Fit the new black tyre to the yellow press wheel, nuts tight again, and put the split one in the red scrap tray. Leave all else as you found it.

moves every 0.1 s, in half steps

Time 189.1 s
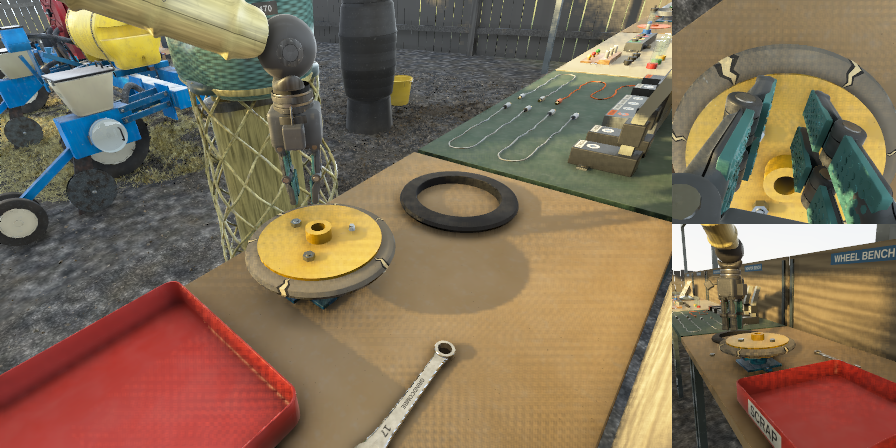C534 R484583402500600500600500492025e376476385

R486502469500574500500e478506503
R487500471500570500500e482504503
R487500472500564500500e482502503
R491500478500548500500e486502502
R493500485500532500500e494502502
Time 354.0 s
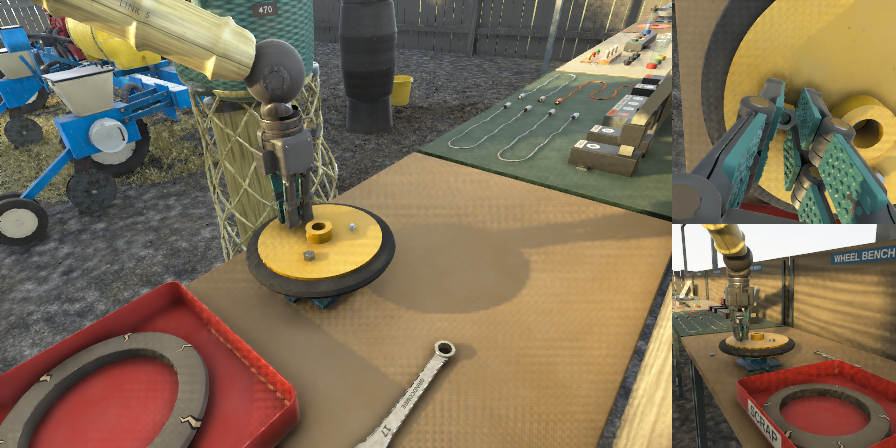C534 R481589393500600500562500421013e376473386

hold
hold
R502498501500486500500
R502498501500448500500e500502500
R500500500500414500500
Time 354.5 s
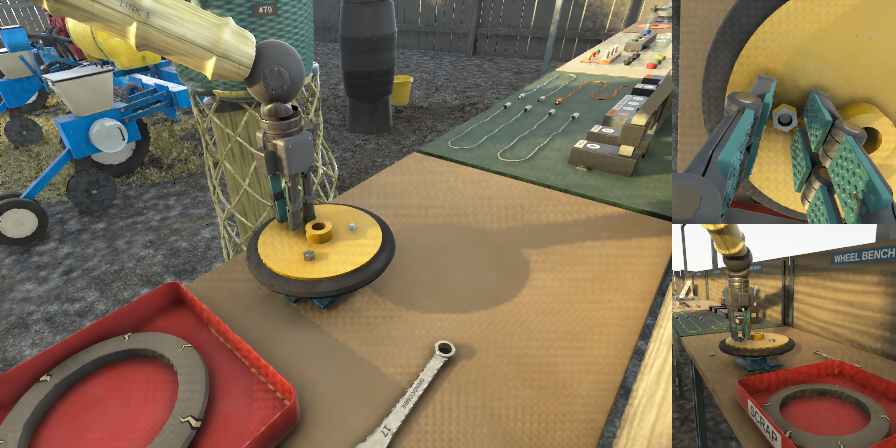C534 R481589394500600500574500433025e376473386

R500500500500400500500e500498500
R502498499500398500500e502500499
R501500502500398500500
R501500502500398500500e500494500
R500500500500398500500e500500500
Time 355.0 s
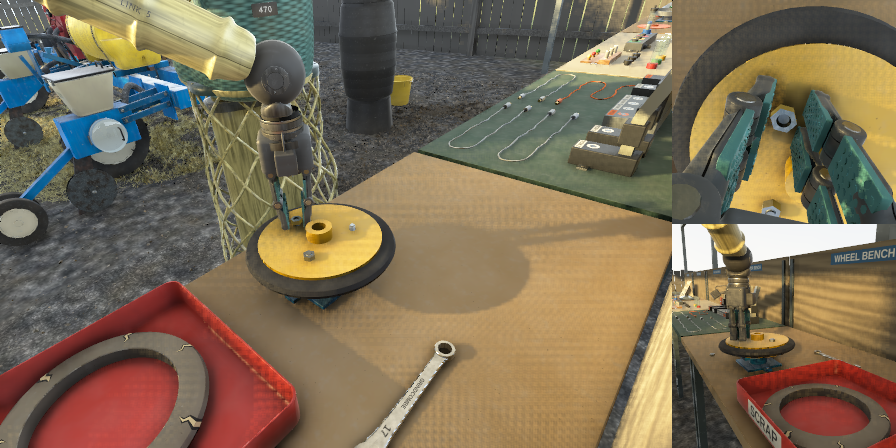C534 R481590394500600500598500521024e376472386

R500500500500398500500e500500500
R500500500500398500500e500498500
R501500502500398500500
R501498502500398500500e500498500
R502498499500396500500
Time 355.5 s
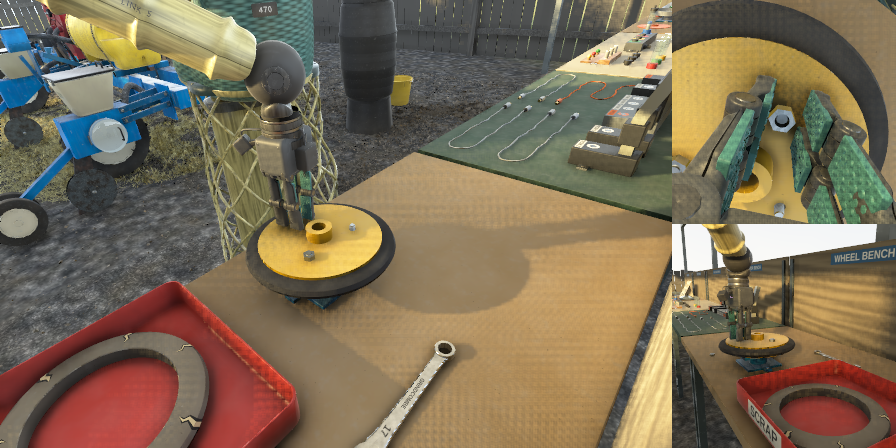C534 R481590394500600500539500592024e377472386

R500500500500396500500e500498500
R500500500500398500500
R500500500500398500500e500500500
R502498499500398500500
R501500502500398500500e500500500
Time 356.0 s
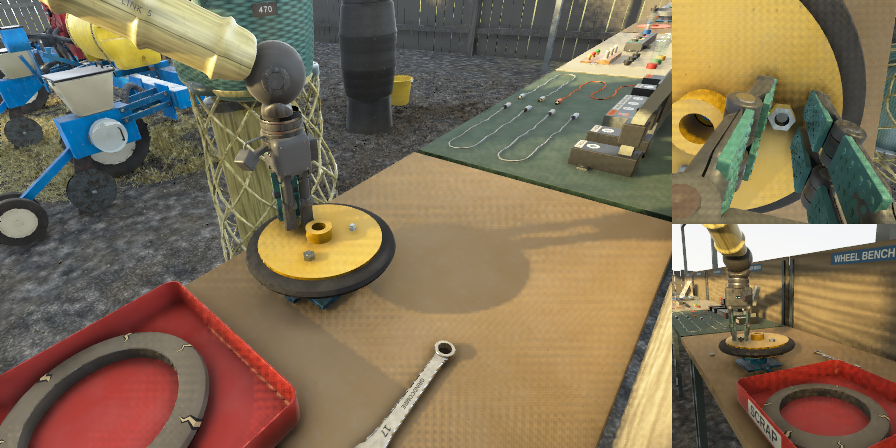C534 R480590394500600500447500585024e377471386

R502498499500398500500
R500500500500398500500e500502500
R500498500500398500500
R499500502502398499500e498500501
R502498501500398500500e500500500
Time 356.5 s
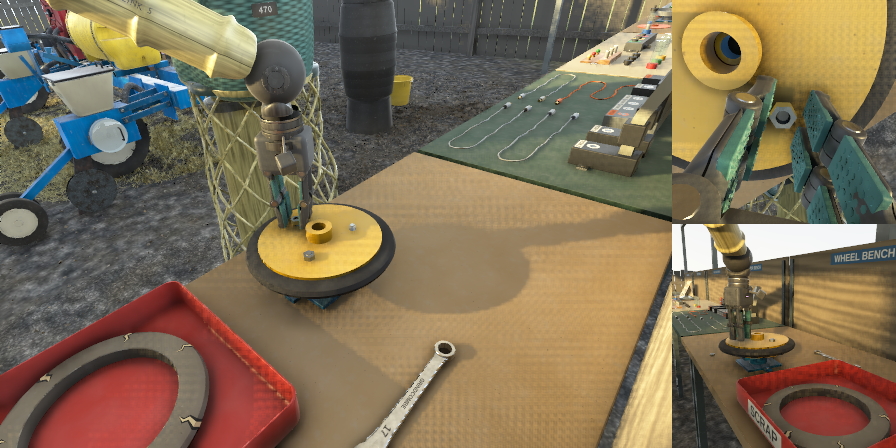C534 R481589394500600500400500506024e377470386

R500502500500396500500
R500500500500396500500e500498500
R500500500500398500500
R501500502500398500500e500500500
R500500500500402500500e500504500
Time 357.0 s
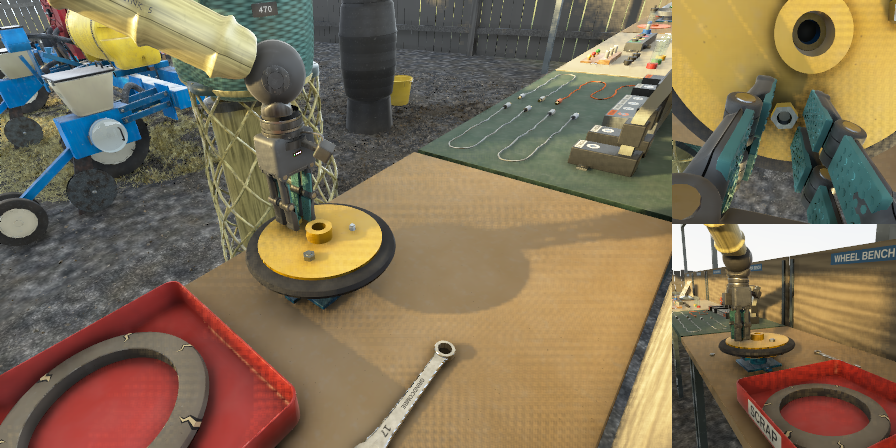C534 R481589394500600500438500421025e378470386

R500500500500436500500
R500498500500476500500
hold
R501500502500500500476
hold
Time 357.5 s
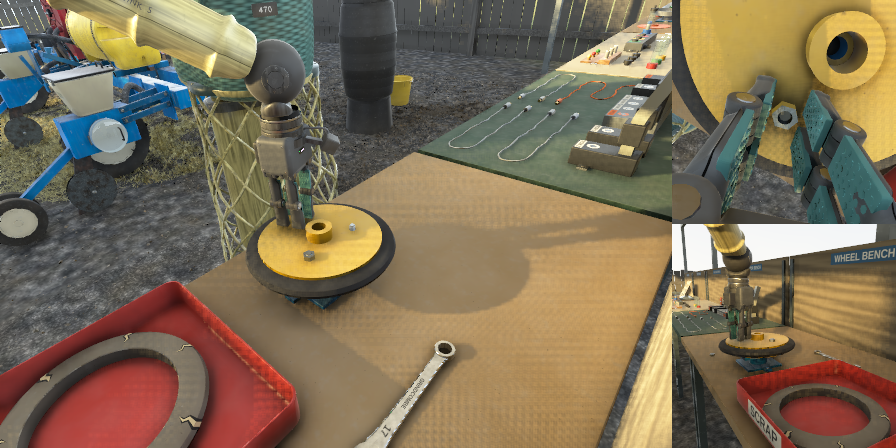C534 R481589394500600500463500407024e378470386

hold
hold
R501500502500506500500
R501500502500538500500e502506499
R501500502500578500500
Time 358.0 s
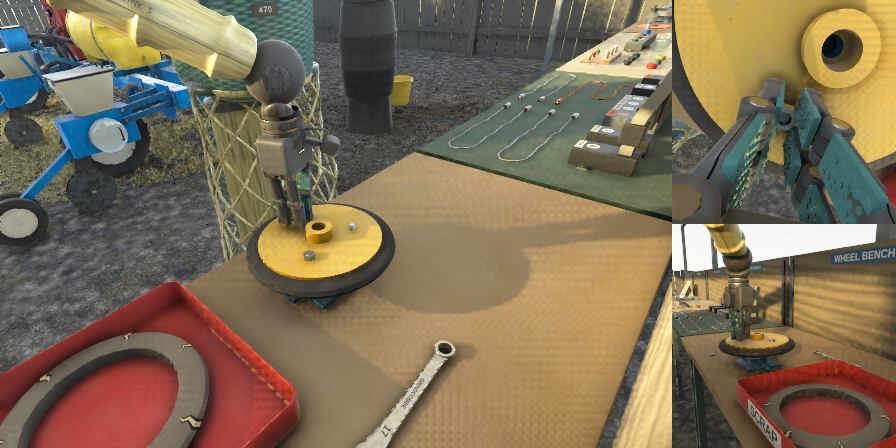C534 R481590394500600500453500412012e378470386

R501500502500598500500e500500500
R501500502500602500500e496508499
R501500502500604500500
R499500502500602500500e500502500
R501500502500602500500
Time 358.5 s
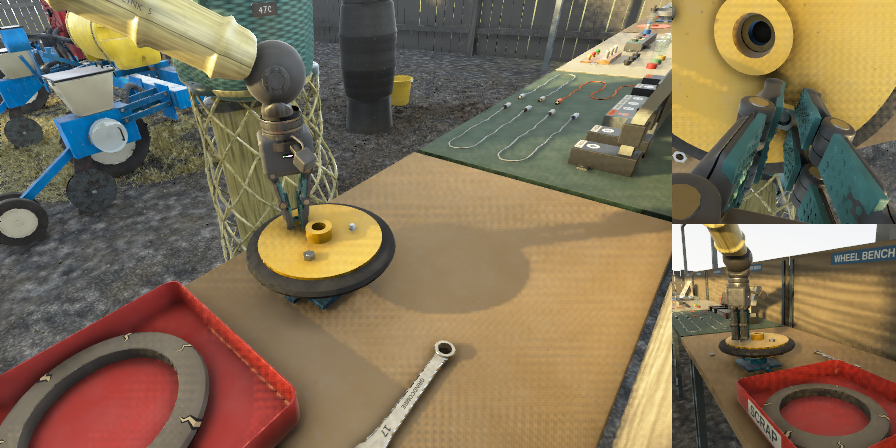C534 R481590394500600500401500486012e378470386

R501500502500602500500e500502500
R501500502500602500500e496506499
R501500502500604500500
R499500502500604500500e500504500
R501500502500602500500e494504500
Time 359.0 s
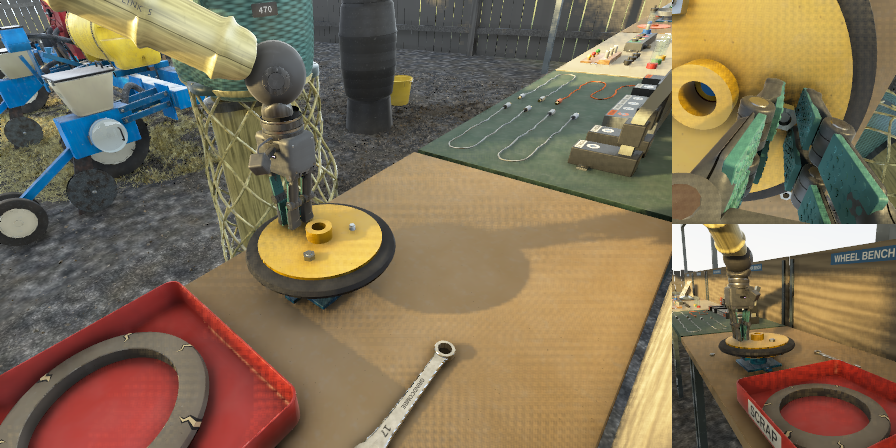C534 R481590394500600500432500574012e377471386

R499500502500602500500e494506500
R501500502500602500500
R501500502500602500500e500502500
R501500502498602501500e496506499
R501500502500604500500
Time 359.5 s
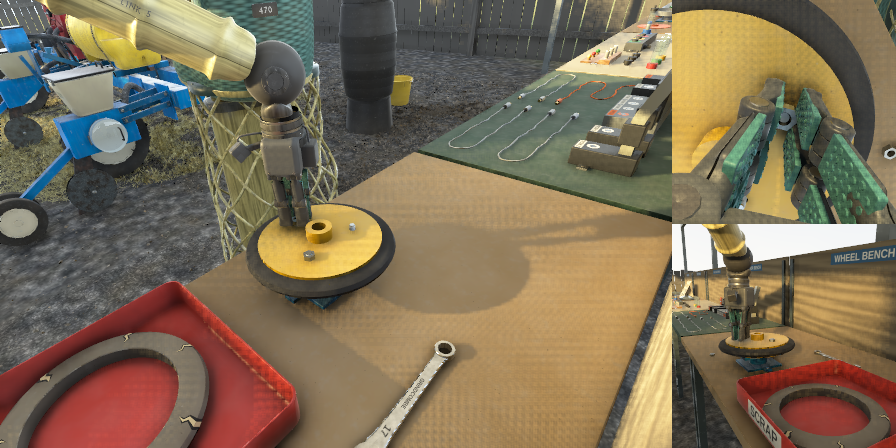C534 R481590393500600500521500598012e376472386

R499500502500604500500e500502500
R499500502501602502500e502506499
R501500502500602500500e496508499
R501500502500602500500
R501500502500602500500e500502500
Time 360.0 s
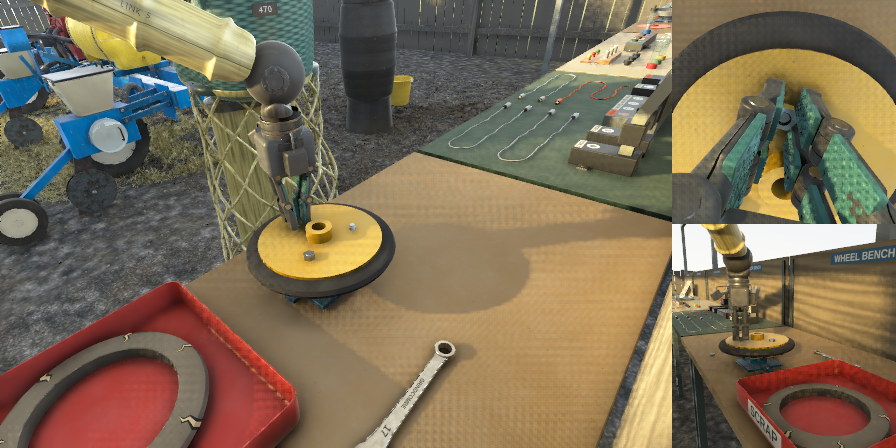C534 R481590393500600500592500539012e376472386

R501500502500602500500e500508500
R499500502500604500500
R499500502500604500500e500504500
R501500502501602502500e498508499
R501500502500602500500
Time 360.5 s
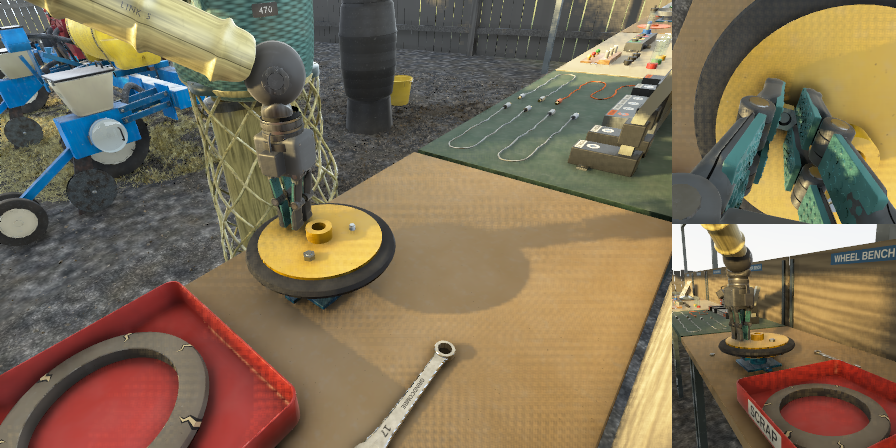C534 R481590393500600500585500447012e376474386

R501500502500576500500e500500500
R501500502501534502500
hold
hold
R501500502500500500512
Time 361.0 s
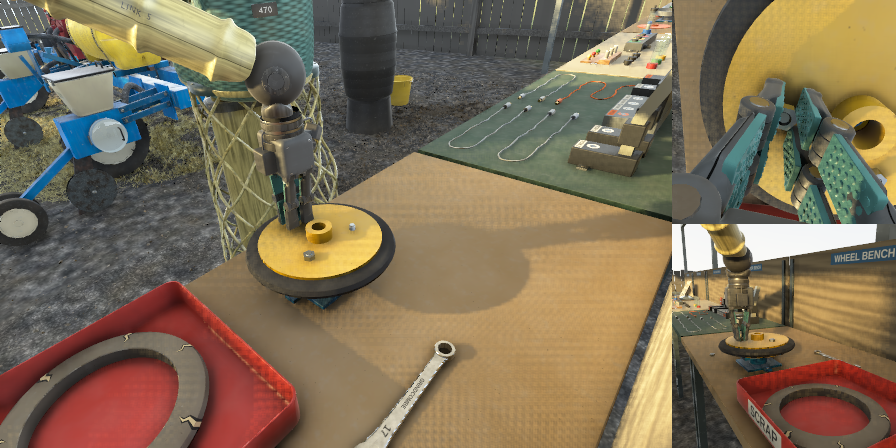C534 R481590394500600500562500421012e376473386

hold
hold
hold
R500498500500490500500
R500498500500452500500e500502500
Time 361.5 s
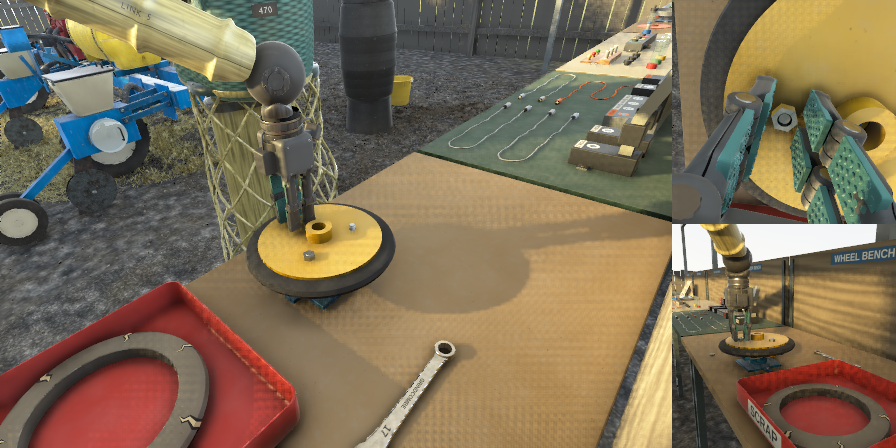C534 R481590394500600500564500423024e376473386

R501500502500416500500
R501500502500402500500e500498500
R500500500500398500500e504500501
R500500500501398502500e502500499
R500498500500398500500
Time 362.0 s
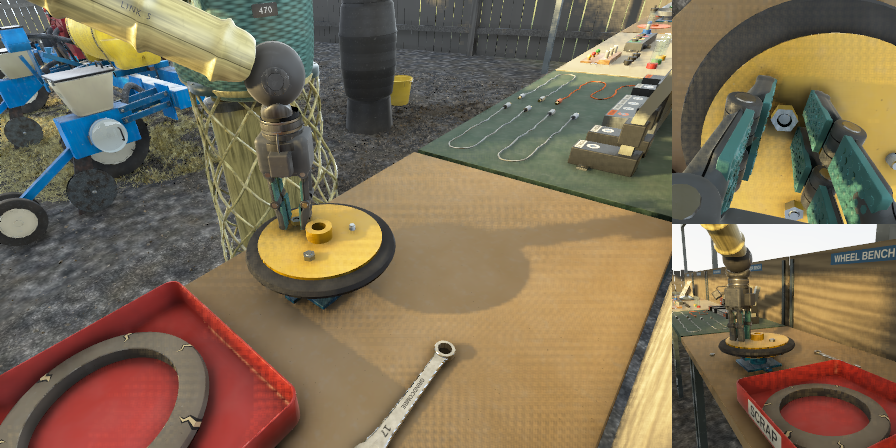C534 R481590394500600500600500500024e376473386

R501500502500398500500e500496500
R501500502500396500500
R500500500500396500500e500500500
R502498499500398500500
R500500500500398500500e500500500
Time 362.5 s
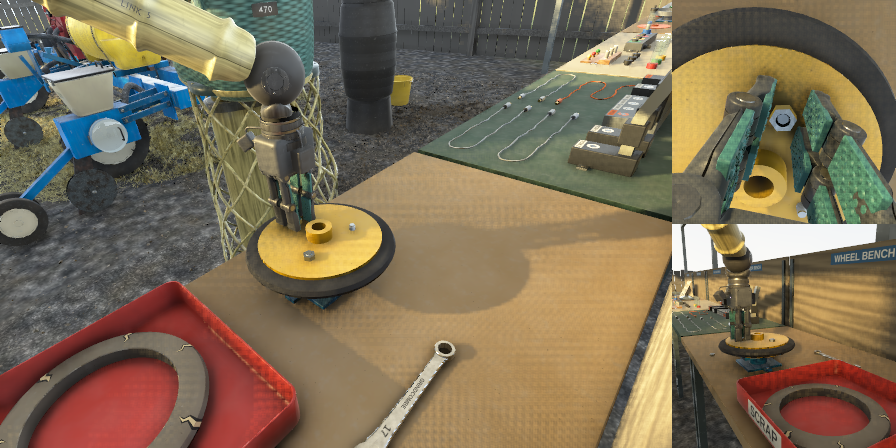C534 R481590394500600500558500582024e377472386

R500500500500398500500
R500500500500398500500e500500500
R502498501500398500500
R501498502500398500500e504498501
R502498499500398500500e500500500
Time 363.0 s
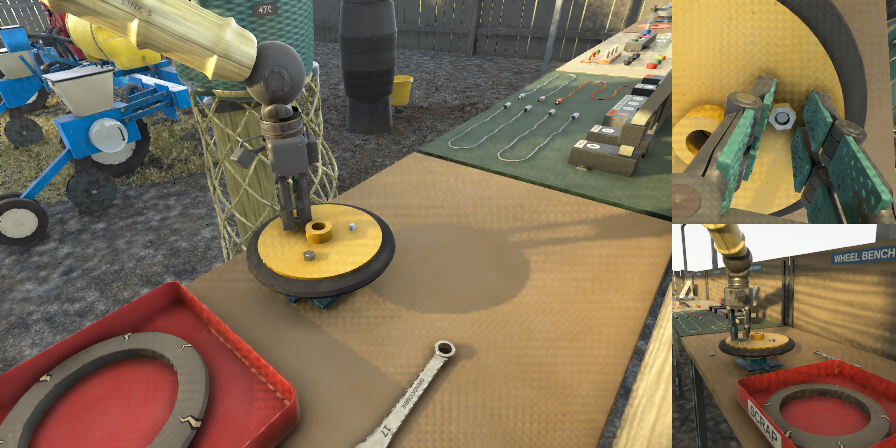C534 R481590394500600500466500594024e377471386

R500500500500396500500e500502500
R500500500500396500500
R500500500500398500500e500498500
R500498500500398500500
R501500502500398500500e500500500
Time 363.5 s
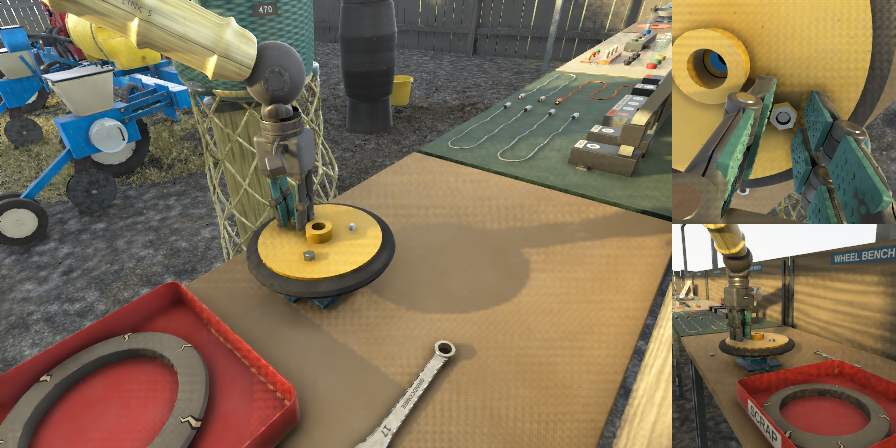C534 R481590394500600500403500526024e378470386

R501500502500398500500e500502500
R500500500500398500500
R500498500500398500500e500498500
R501500502500398500500
R501502502500398500500e500502500
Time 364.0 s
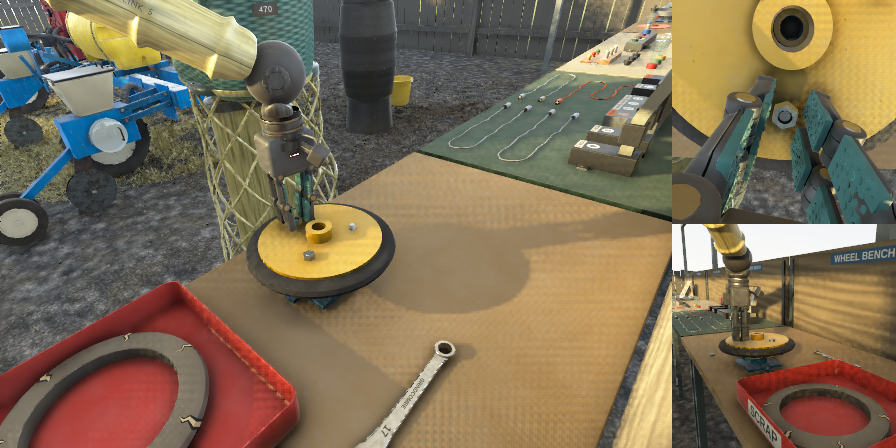C534 R481590394500600500423500436024e378470386

R500500500500400500500
R500500500500432500500e500504500
R500498500500472500500
hold
R500500500500500500476
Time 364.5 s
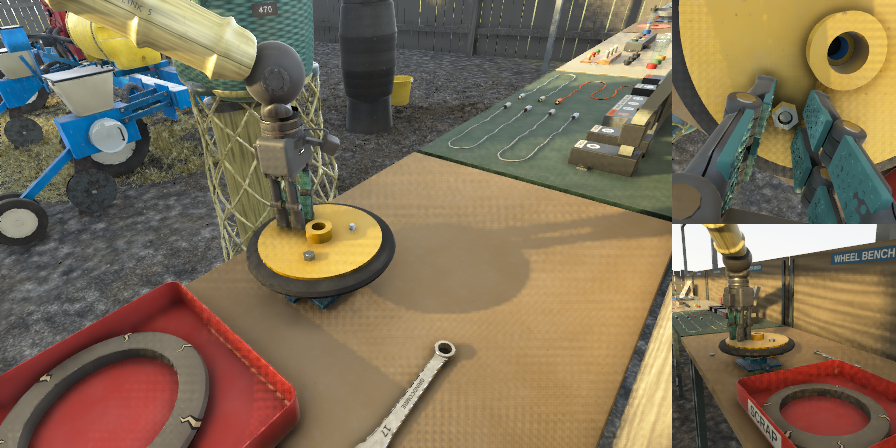C534 R481590394500600500463500407024e378470386

hold
hold
hold
R501498502500504500500
R501498502500534500500
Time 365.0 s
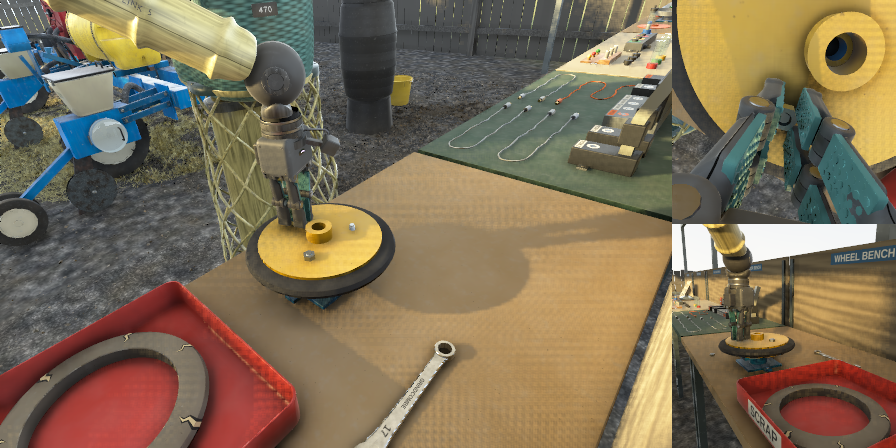C534 R481590393500600500462500407012e378470386

R501500502500574500500e500500500
R501500502500598500500e496504499
R501500502500602500500
R501500502500602500500e500502500
R501500502500602500500e494504500
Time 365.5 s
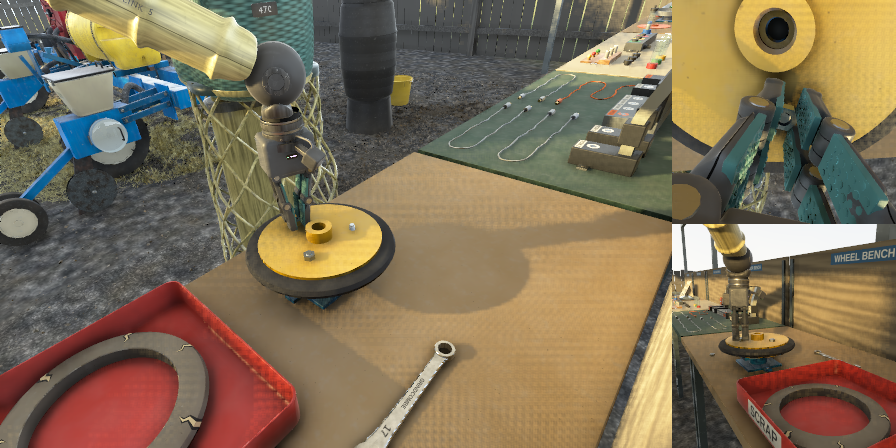C534 R481590393500600500406500466012e378470386

R501500502500602500500e496506499
R501500502500604500500
R501500502500602500500e500500500
R501500502500602500500e494504500
R501500502500602500500e496508499
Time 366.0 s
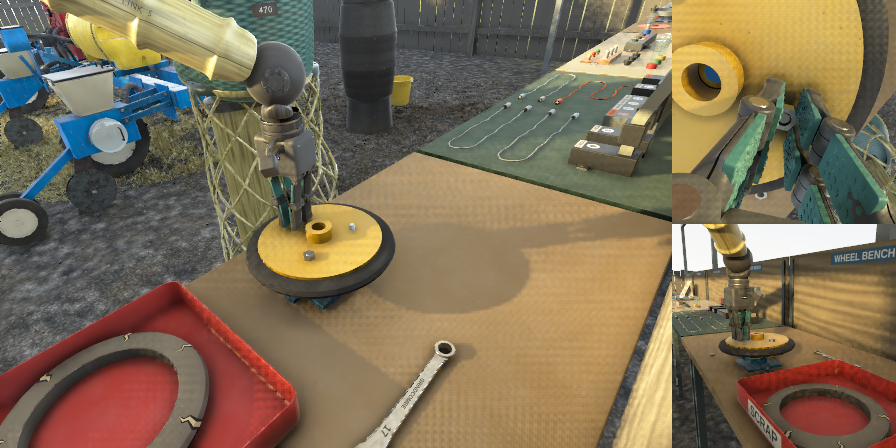C534 R481590393500600500418500558012e377471386

R501500502500602500500
R501500502500604500500e500502500
R501500502500602500500e500508500
R501500502500602500500e494504500
R501500502500602500500e502506499
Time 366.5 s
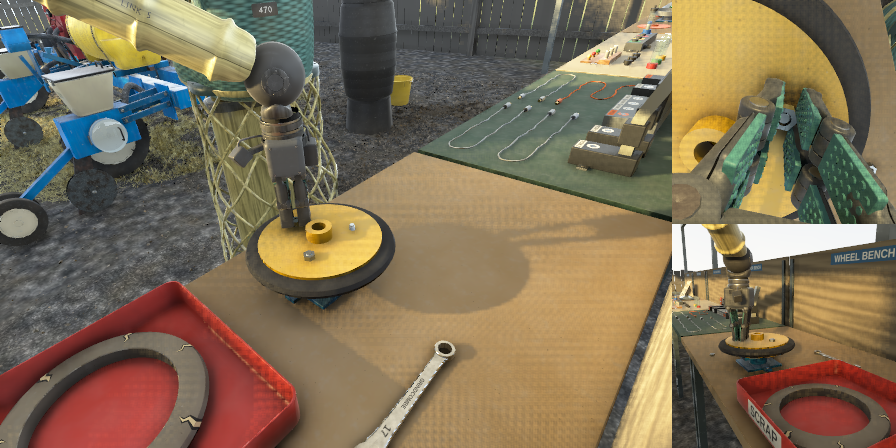C534 R481590393500600500500500600012e377472386

R501500502500604500500
R501500502500604500500e500502500
R501500502501602502500e502506499
R501500502501602502500e496506499
R501500502500602500500e500504500
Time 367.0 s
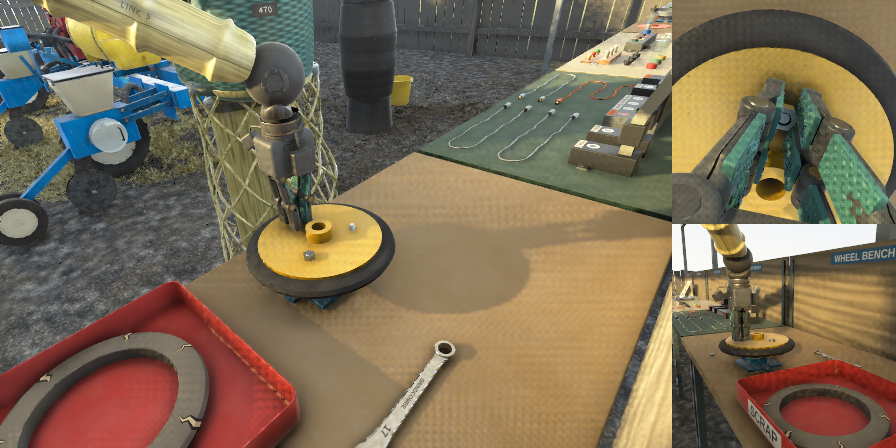C534 R481590393500600500582500557012e376473386

R501500502501602502500e502504499
R501500502501602502500e498504499
R501500502500604500500
R501500502500604500500e500502500
R501500502501602502500e496506499
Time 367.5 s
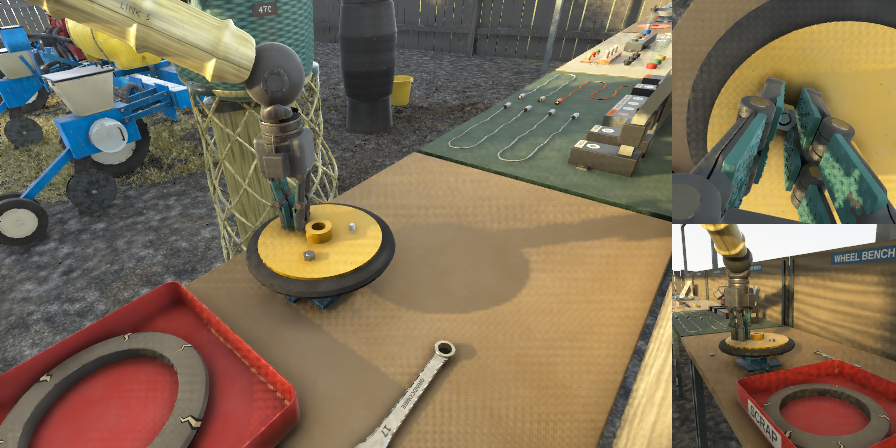C534 R481590393501600500597499475012e376473386

R501500502501602502500e496506499
R501500502501580502500
R501500502501540502500
hold
hold
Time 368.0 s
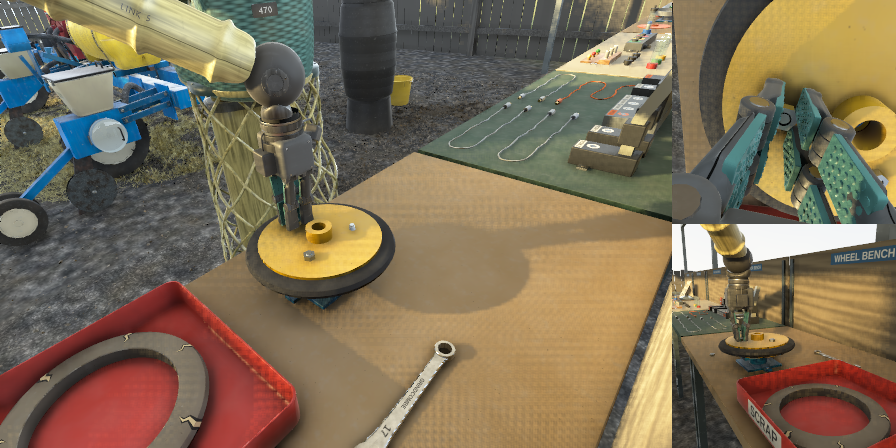C534 R481590393500600500561500421012e376474386

R501500502500498500512
hold
hold
R501498502501500502500
R500498500501494502500
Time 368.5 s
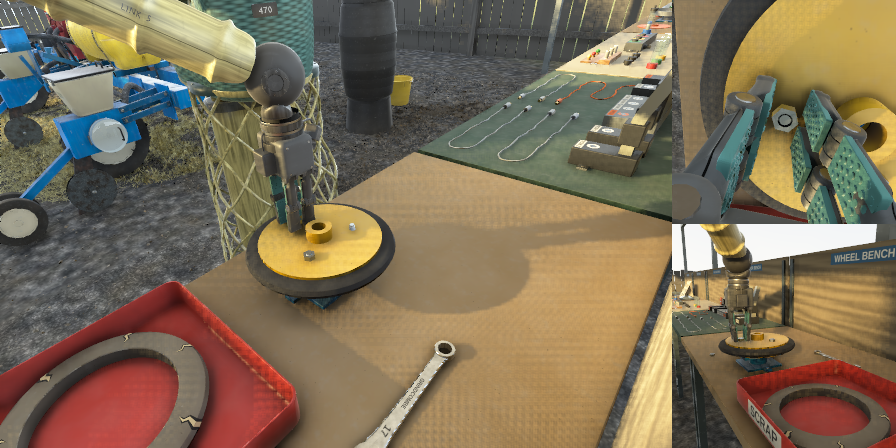C534 R481590394500600500562500421024e376474386

R500498500500458500500e500502500
R500500500500420500500e500500500
R501500502500400500500e502502499
R502500501500398500500
R502500499500398500500e500496500
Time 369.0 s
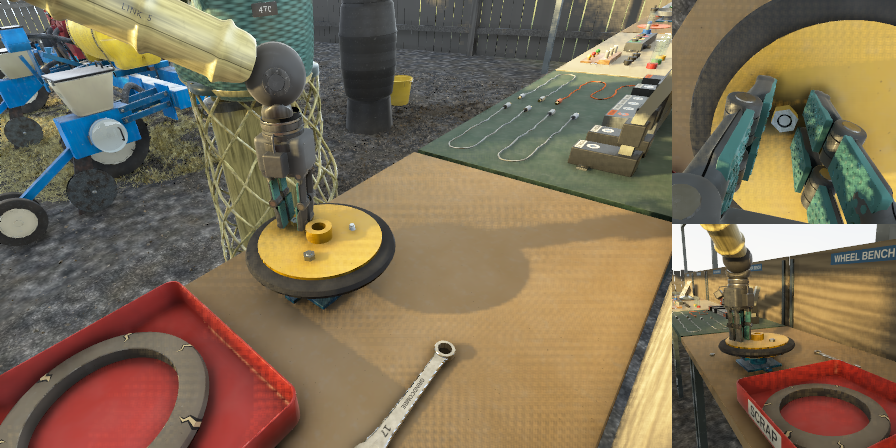C534 R481590394500600500598500479024e376473386

R500498500500396500500
R498500501500398500500e498498501
R500500500500398500500
R500500500500398500500e500500500
R502498501500398500500
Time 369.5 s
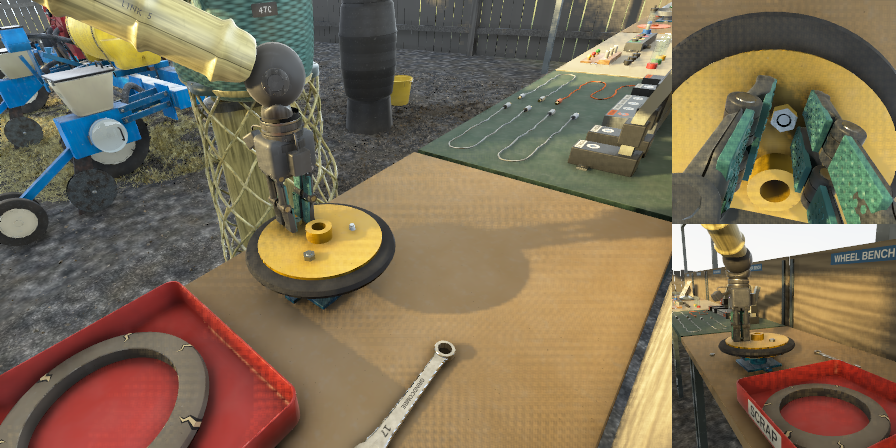C534 R481590394500600500574500568024e377472386

R501500502500398500500e500500500
R500500500500398500500
R500500500500398500500e500500500
R502498499500396500500
R501498502500398500500e504498501
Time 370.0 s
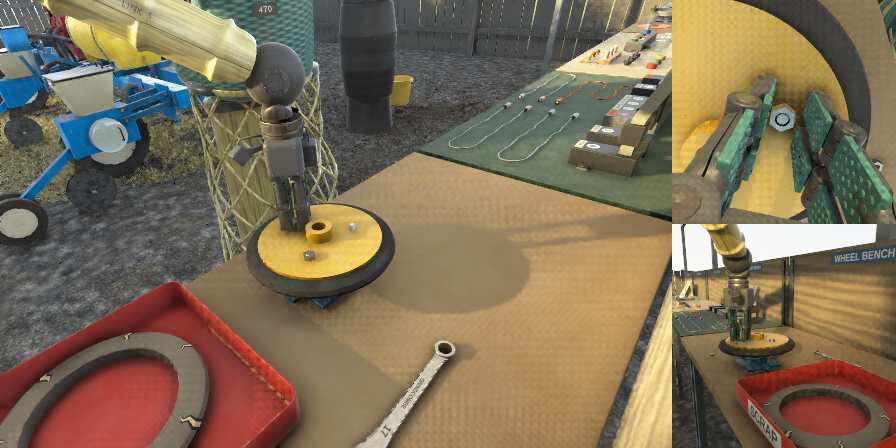C534 R481590394500600500486500599024e377471386

R501498502500398500500e498498501
R500500500500398500500e500502500
R500500500500398500500e500498500
R500500500500396500500e500500500
R500498500500396500500
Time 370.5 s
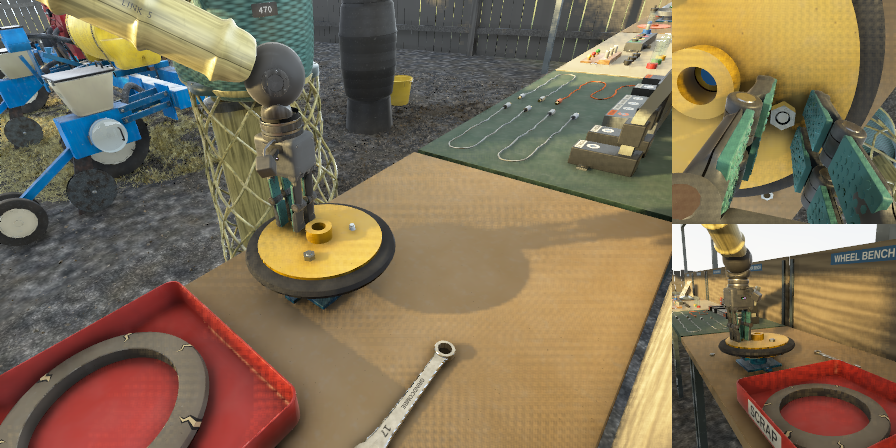C534 R481590394500600500411500546024e377471386

R500498500500398500500e504494501
R501500502500398500500e500500500
R501502502500398500500e500500500
R500500500500398500500e500500500
R500500500500398500500
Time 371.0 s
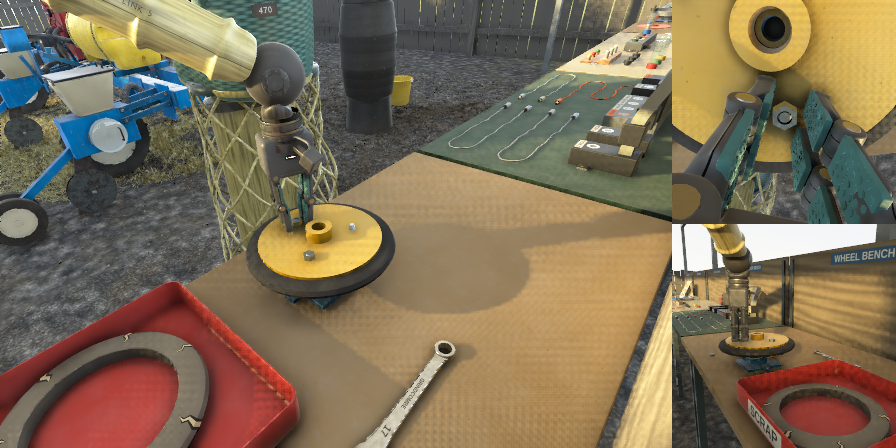C534 R481590394500600500411500453024e378470386

R500500500500398500500e500498500
R502498501500398500500e500502500
R502500501500428500500
R500500500500470500500
R500500500500494500500
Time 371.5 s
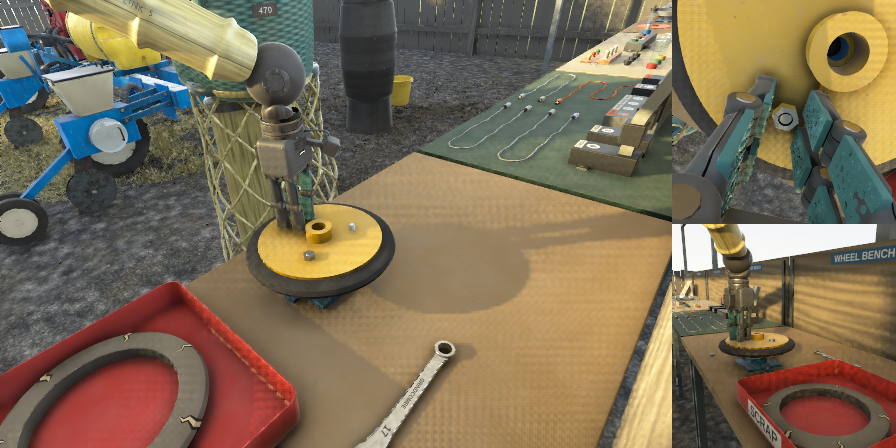C534 R481590394500600500463500407024e378470386

R500498500500500500476
hold
hold
R501500502
hold
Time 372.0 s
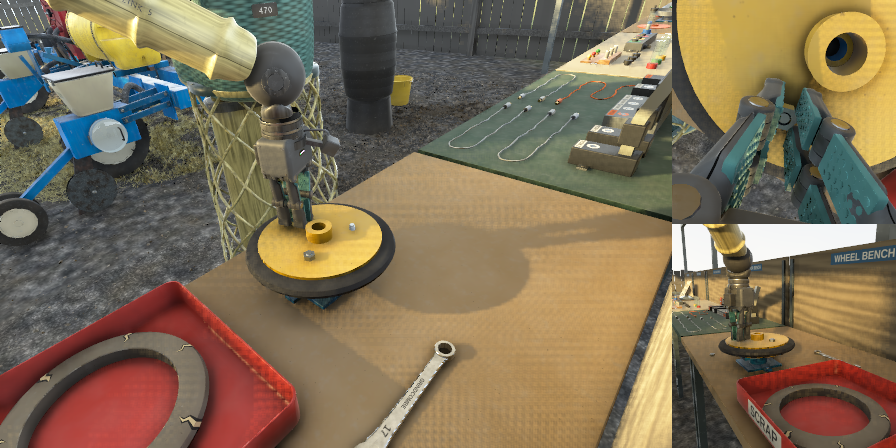C534 R481590394500600500463500407012e378470386

R501500502500530500500
R501500502500572500500e502504499
R501500502500596500500e496506499
R501500502500602500500e496506499
R501500502500602500500
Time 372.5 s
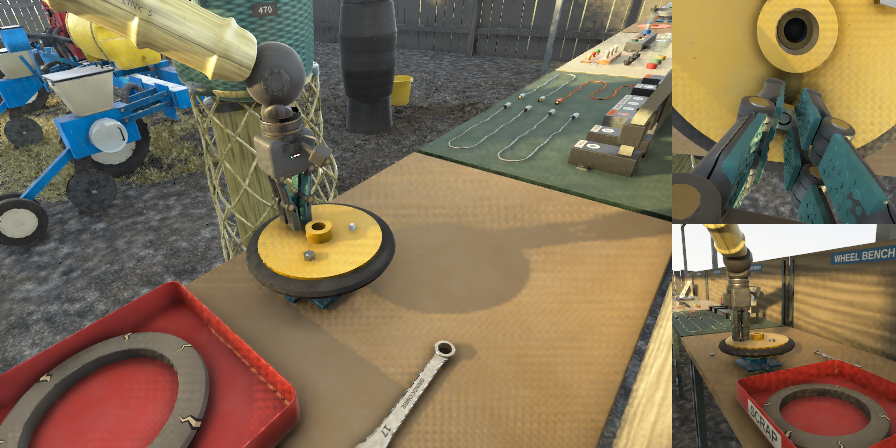C534 R481590394500600500415500447012e378470386

R501500502500602500500e500502500
R501500502500602500500e500506500
R501500502500602500500e496508499
R501500502500604500500
R501500502500604500500e500502500
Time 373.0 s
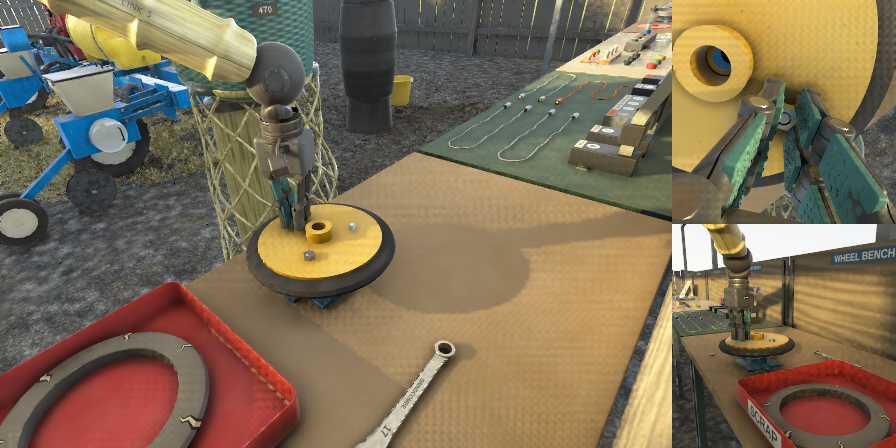C534 R481590394500600500408500539012e378471386

R501500502500602500500e500506500
R501500502500602500500e496508499
R501500502500602500500
R501500502500604500500e500500500
R501500502500604500500e500504500
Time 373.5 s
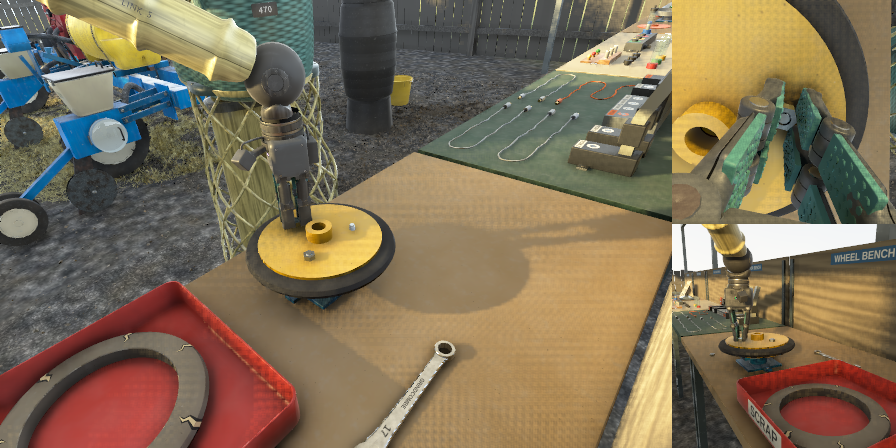C534 R481590394500600500479500598012e377471386

R501500502500602500500e496508499
R501500502500602500500
R501500502501602502500e502502499
R501500502501602502500e502504499
R501500502500604500500e496508499
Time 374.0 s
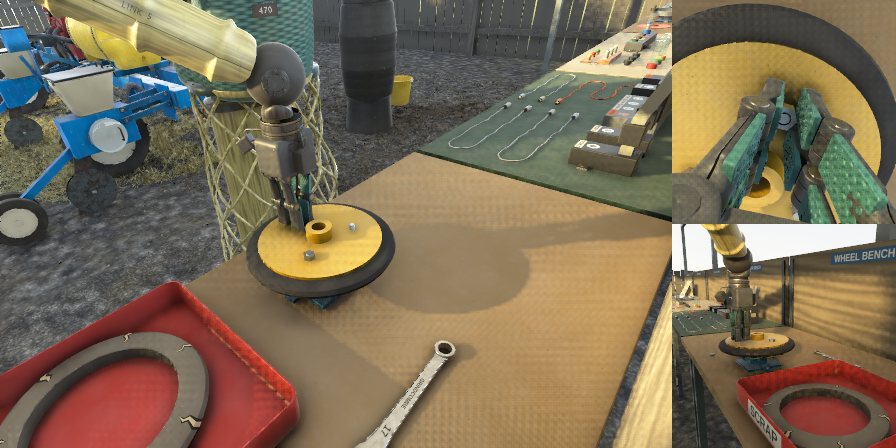C534 R481590393500600500568500573012e377472386

R501500502500604500500
R501500502500602500500e500504500
R501500502500602500500
R501500502500602500500e496508499
R501500502500602500500
